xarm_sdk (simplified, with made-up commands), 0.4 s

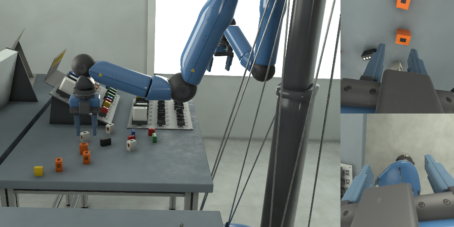R 363 -383 143, 17 -10 -98, -57 -82 -2, 94. L 436 462 71, 0 -1 -100, 78 63 0, 43. Base. Camera -440 1363 588, 49 -80 -34, -85 -53 4
right.set_servo_cartesian([363.5, -383.3, 143.2, -179.0, -11.6, -34.8])
right.set_gripper_position(850)
left.set_servo_cartesian([436.3, 462.3, 70.6, -179.8, 0.4, 129.2])
left.set_gripper_position(388)
base.move(0.0, 0.0, 0.0)

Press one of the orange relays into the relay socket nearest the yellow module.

right.set_servo_cartesian([363.6, -383.7, 142.9, -179.0, -11.6, -34.8])
left.set_servo_cartesian([436.3, 475.6, 59.7, -180.0, 0.1, 129.1])
base.move(0.2, -0.1, 0.0)
